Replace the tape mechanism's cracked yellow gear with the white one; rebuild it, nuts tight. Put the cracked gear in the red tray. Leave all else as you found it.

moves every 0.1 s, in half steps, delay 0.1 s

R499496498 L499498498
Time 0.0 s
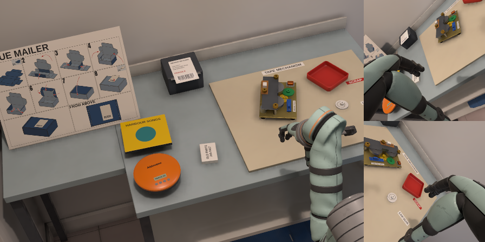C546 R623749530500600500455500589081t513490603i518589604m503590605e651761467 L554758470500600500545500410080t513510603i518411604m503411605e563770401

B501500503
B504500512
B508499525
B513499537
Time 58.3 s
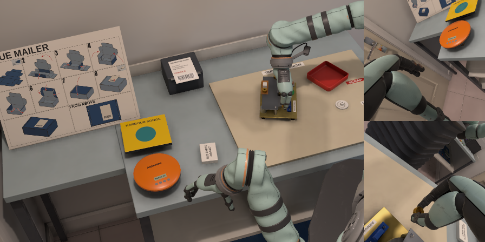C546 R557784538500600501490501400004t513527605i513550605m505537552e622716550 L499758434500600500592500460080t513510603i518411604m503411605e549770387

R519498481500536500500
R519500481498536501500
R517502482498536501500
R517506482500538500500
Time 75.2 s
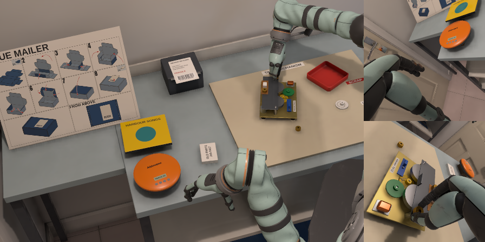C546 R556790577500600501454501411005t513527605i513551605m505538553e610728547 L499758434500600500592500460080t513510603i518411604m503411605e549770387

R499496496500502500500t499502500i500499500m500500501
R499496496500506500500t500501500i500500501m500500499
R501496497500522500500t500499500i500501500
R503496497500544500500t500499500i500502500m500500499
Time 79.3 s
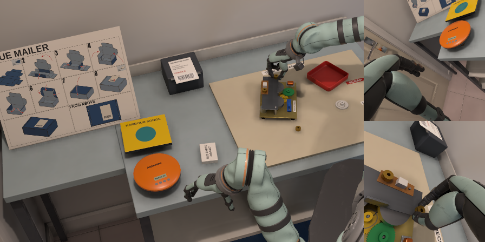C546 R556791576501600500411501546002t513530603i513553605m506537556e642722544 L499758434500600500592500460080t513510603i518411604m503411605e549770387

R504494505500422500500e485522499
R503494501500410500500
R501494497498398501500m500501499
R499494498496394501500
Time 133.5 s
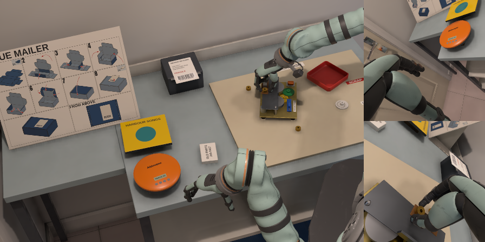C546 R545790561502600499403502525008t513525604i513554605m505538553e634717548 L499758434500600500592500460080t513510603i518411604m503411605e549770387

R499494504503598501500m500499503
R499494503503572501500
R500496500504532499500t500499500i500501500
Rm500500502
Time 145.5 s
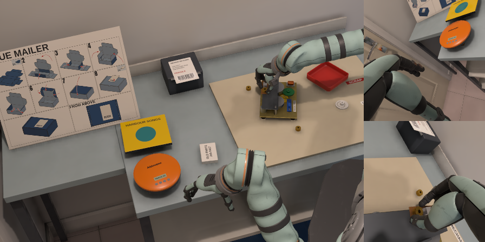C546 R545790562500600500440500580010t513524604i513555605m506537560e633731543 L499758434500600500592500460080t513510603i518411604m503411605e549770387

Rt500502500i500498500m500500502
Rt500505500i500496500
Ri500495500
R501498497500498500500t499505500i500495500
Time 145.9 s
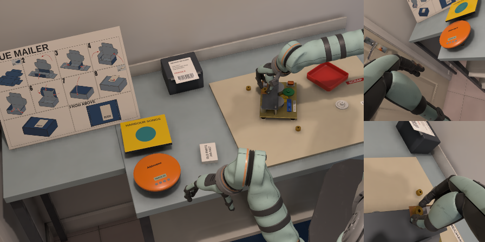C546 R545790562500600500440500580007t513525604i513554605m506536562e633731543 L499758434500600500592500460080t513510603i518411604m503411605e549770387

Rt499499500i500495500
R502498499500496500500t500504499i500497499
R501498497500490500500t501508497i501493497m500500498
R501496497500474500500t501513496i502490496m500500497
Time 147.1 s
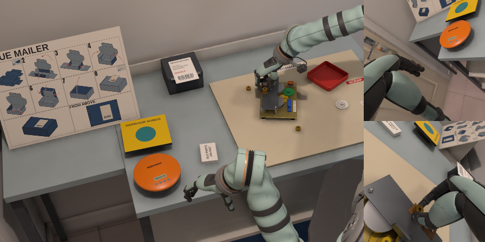C546 R545790562502600500400502491003t514529604i513552605m506537556e631715549 L499758434500600500592500460080t513510603i518411604m503411605e549770387

R499496496497430503500
R499496496498456501500
R501496496500480500500m500501498
hold
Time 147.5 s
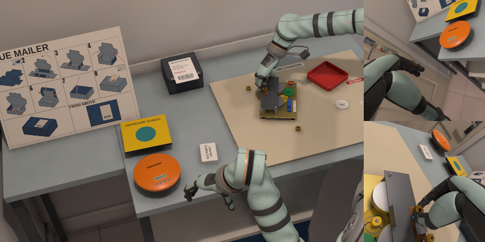C546 R545790562500600499419499442003t513529604i514551605m506537554e624723548 L499758435500600500592500460080t513510603i518411604m503411605e549770387

R501496496
hold
Rt500506498i500494498
R501496497500504500500t500501500i500499500
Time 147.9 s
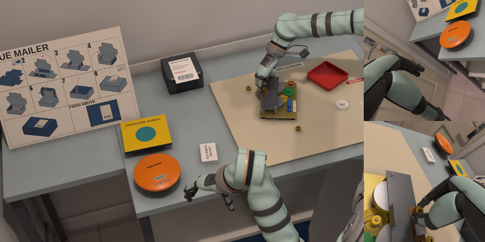C546 R545790562500600499420499440004t513528604i514550605m506538553e624724548 L499758434500600500592500460080t513510603i518411604m503411605e549770387

R503496497502522499500t500499500i500501500
R503496497502560499500t500499500i500502500
R504498499502586499500t500498500i500502500
R504498499500586500500i500502500
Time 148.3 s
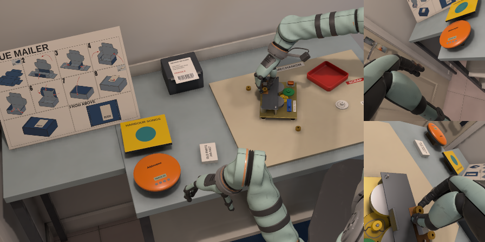C546 R545790562501600500409501459006t513526605i514552605m506538553e628721548 L499758434500600500592500460080t513510603i518411604m503411605e549770387

R503496497500580500500i500501500e516464505
R499496492498578501500e520518491
R498496494499582503500e527560478
R498496501503588501500t500499500m500500501
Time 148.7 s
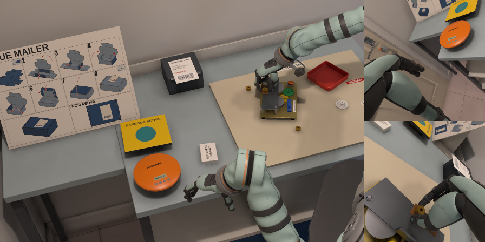C546 R545790561502600499402502520009t513525605i513555606m506538553e634716548 L499758434500600500592500460080t513510603i518411604m503411605e549770387

R499496503503596501500m500499505
R499494503503586501500t500499500
R500494500504548501500t500499500i499500500m500500505
Rm499500505
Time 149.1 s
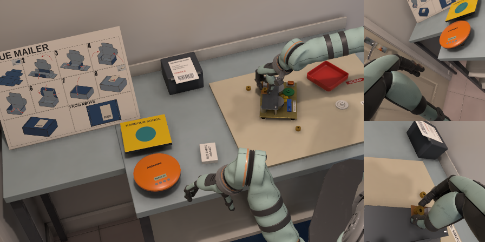C546 R545790562500600499435501576009t513524605i513555605m506537556e634731543 L499758434500600500592500460080t513510603i518411604m503411605e549770387

hold
hold
Rm500500502
Rt500502500i500498500
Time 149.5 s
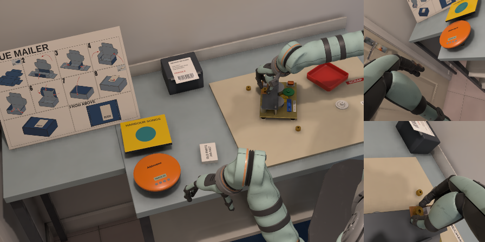C546 R545790562500600500440500580010t512524605i513555606m505537561e633732543 L499758434500600500592500460080t513510603i518411604m503411605e549770387

Rt500505500i500494500
Rt500505500
R501496497499498498500t500505500i501494500
Rt500502499i500497499
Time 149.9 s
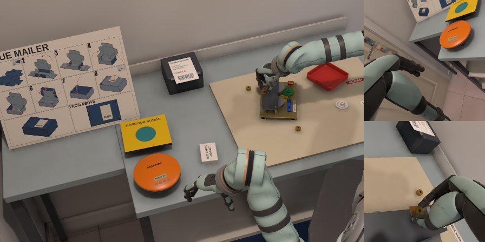C546 R545790562500600500440500580005t512526605i513552606m505537562e633732543 L499758434500600500592500460080t513510603i518411604m503411605e549770387

R502496499500496500500t501506498i501493497m500500499
R502496499501492502500t501510497i502489496m500500497
R501496497500476500500t501511496i502489496
R503496495500456500500t501512496m500500497
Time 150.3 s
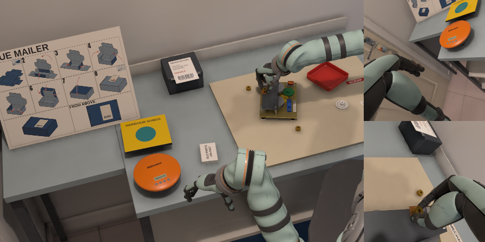C546 R545790562500600500437500577004t513527605i513550605m505537561e633731543 L499758434500600500592500460080t513510603i518411604m503411605e549770387

R503498495498432501500i502489496m500500497
R503498495497410499500t500510497
R503496495498408501500m500500497
R504496499501418502500
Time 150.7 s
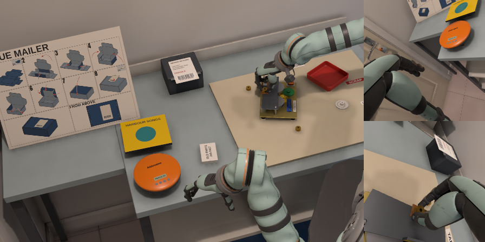C546 R545790562501600499407502538003t512529604i513551606m505537558e635720547 L499758434500600500592500460080t513510603i518411604m503411605e549770387

R503496501501420502500
R502496499500410500500m500500498
R501496496498408501500
R499496496496426501500
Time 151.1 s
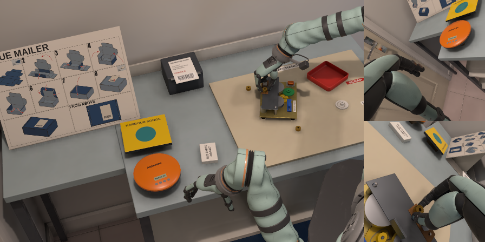C546 R545790562501600501403501475003t513529604i513551606m505537556e631719548 L499758434500600500592500460080t513510603i518411604m503411605e549770387

R499494496498452501500m500501498
R501494496500478500500
hold
R501496496
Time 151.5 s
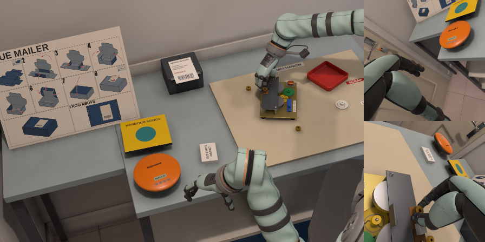C546 R545790562500600499420499440003t513528604i513551605m505538553e624724548 L499758435500600500592500460080t513510603i518411604m503411605e549770387

hold
Rt501507498i501492498
R501496497502504499500t500502500i500498500
R501496497502518499500t500499500i500501500
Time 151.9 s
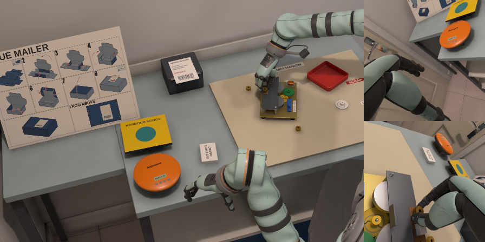C546 R545790562500600499420500440004t513528604i513550605m505538553e624724548 L499758434500600500592500460080t513510603i518411604m503411605e549770387

R503496497500554500500t500499500i500502500
R504498499500584500500t500498500i500502500
R504496499502586499500i500503500
R503496497500578500500t500498500
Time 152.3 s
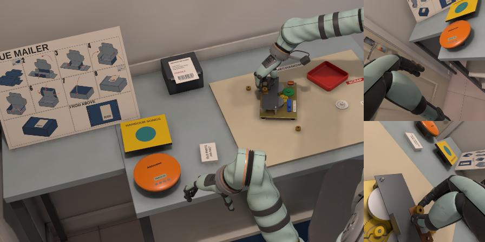C546 R545790562501600500404501473007t512526605i513553606m505538553e630719548 L499758434500600500592500460080t513510603i518411604m503411605e549770387

R500496494501576502500i500501499e518496496
R497498492501580502500e525550481
R497496499501586502500m500500501e517574475
R499494504503594501500m500499504
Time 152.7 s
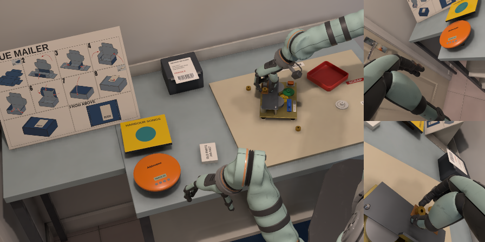C546 R545790561501600499405501532010t512524605i513555605m505538553e635718547 L499758434500600500592500460080t513510603i518411604m503411605e549770387

R501494504502592499500m500500505
R501494502503556501500t500499500m500500505
Ri499500500
R501498497501504497500
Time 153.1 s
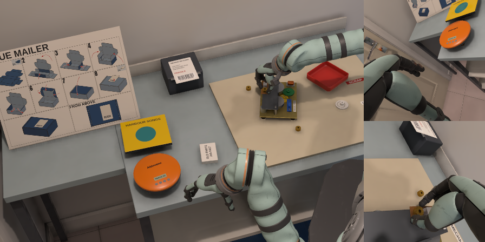C546 R545790562499600499439500579010t512524604i513556605m505537558e633731543 L499758434500600500592500460080t513510603i518411604m503411605e549770387

Rm500500502
hold
Rt500504500i500498500m500499503
R501496497500498500500t500505500i500496500
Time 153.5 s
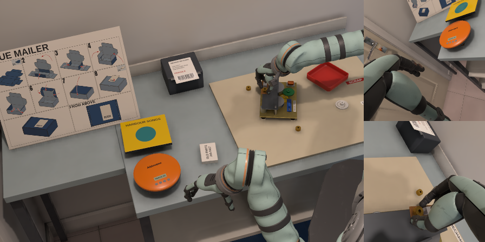C546 R545790562500600499440501580011t512523604i512556605m505537560e633732543 L499758434500600500592500460080t513510603i518411604m503411605e549770387

hold
R502498499500498500500i500496500
Rt500499500i500496500
R501496497500496500500i500496500
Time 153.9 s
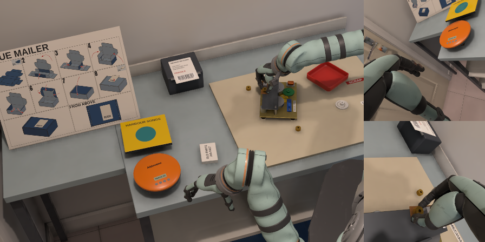C546 R545790562500600499439501579005t512526605i513552605m505536562e633732543 L499758434500600500592500460080t513510603i518411604m503411605e549770387

R501496497500488500500t500504499i500498499
R501498497501470502500t501509498i501494498m500500499
R503498497500448500500t501513496i501491496m500500497
R504498494500424500500i502490497
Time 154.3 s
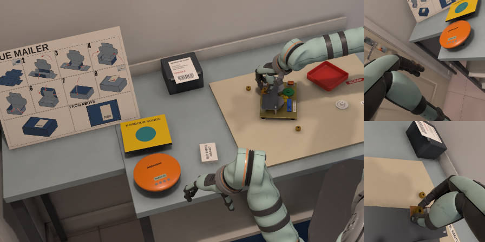C546 R545790562500600499426501568004t513527605i513551605m505536562e634729544 L499758434500600500592500460080t513510603i518411604m503411605e549770387

R502498493500408500500m500500497
R501496497498410501500t501509498m500500497
R503494501498420501500t502508498
R501496502500418500500m500500497
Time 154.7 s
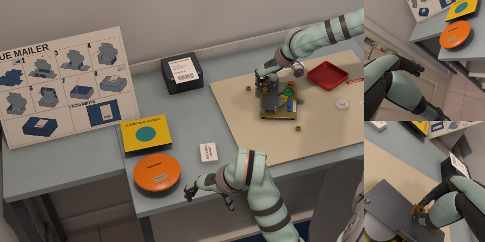C546 R545790562501600499401501510002t512529604i513552606m506537558e634716548 L499758434500600500592500460080t513510603i518411604m503411605e549770387

R499496498501406502500
R500494494499412503500t499509497i501488496m500500497
R500496494499434503500
R499496496500460500500
